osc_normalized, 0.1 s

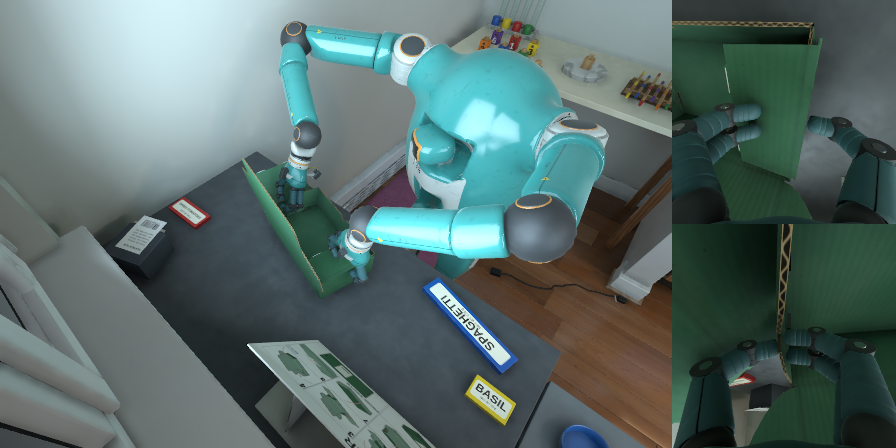R 468 -238 48, 42 2 -91, 3 100 4, 4, tips 0 -13 129, 12 8 129, -12 9 130. L 443 41 71, 0 -28 -96, 2 96 -28, 46, tips 0 32 130, 12 -30 131, -12 -31 131. Base. Camera 752 445 838, -36 -53 -77, -83 56 1

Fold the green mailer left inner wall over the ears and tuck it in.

[0.010, -0.001, 0.014, -0.005, -0.018, -0.014, 0.55, 0.000, -0.031, -0.007, 0.000, 0.038, 0.000, 0.000, 0.043, 0.000, 0.000, 0.000, 0.000, 0.000, 0.000, 0.000, 0.28, 0.000, 0.000, 0.000, 0.000, 0.000, 0.000, 0.000, 0.000, 0.000, 0.000, 0.000, 0.000]
